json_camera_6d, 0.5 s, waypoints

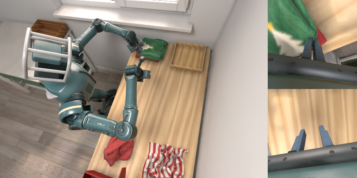R 77 -82 988, 42 5 91, 90 8 -42, 36. L 42 -294 1227, 32 31 90, -86 49 13, 6. Base. Camera 1045, -14 -42 -89
{"right": {"position": [0.077, -0.082, 0.988], "rotation": [0.095, -0.995, 0.009, 0.903, 0.083, -0.421], "gripper": 0.036}, "left": {"position": [0.042, -0.294, 1.227], "rotation": [0.399, 0.815, -0.421, -0.861, 0.490, 0.133], "gripper": 0.006}, "base": [0.000, 0.000, 0.000]}

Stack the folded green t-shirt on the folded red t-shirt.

{"right": {"position": [0.077, -0.082, 0.988], "rotation": [0.095, -0.995, 0.009, 0.903, 0.083, -0.421], "gripper": 0.036}, "left": {"position": [0.038, -0.291, 1.225], "rotation": [0.408, 0.806, -0.430, -0.858, 0.499, 0.123], "gripper": 0.040}, "base": [0.000, 0.000, 0.000]}
